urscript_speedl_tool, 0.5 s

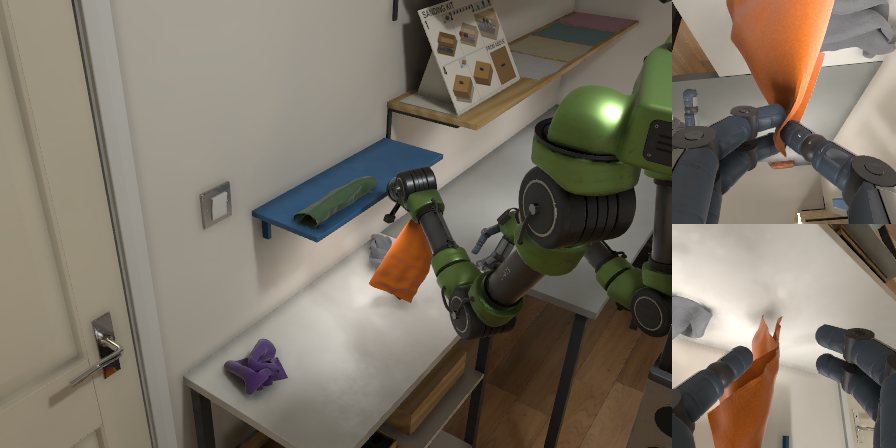R 384 922 1445, -62 78 -2, 12 7 -99, 44, tips 0 -31 145, 12 30 146, -12 30 146. L 217 821 1483, 36 78 51, -71 -13 70, 0, tips 0 6 143, 12 -8 145, -12 -7 145. Camera 1093, 1 50 87, 100 -1 0

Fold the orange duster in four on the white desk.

speedl(in_tool([0.000, 0.000, 0.000, 0.00, 0.00, 0.00]), a=5) # right
rq_move(165) # right
set_thumb([0.000, 0.000, 0.000]) # right
set_index([0.000, 0.000, 0.000]) # right
set_middle([0.000, 0.000, 0.000]) # right
speedl(in_tool([-0.008, 0.003, 0.012, 0.00, 0.00, 0.02]), a=5) # left
rq_move(255) # left
set_thumb([0.000, 0.000, 0.000]) # left
set_index([0.000, 0.000, 0.000]) # left
set_middle([0.000, 0.000, 0.000]) # left
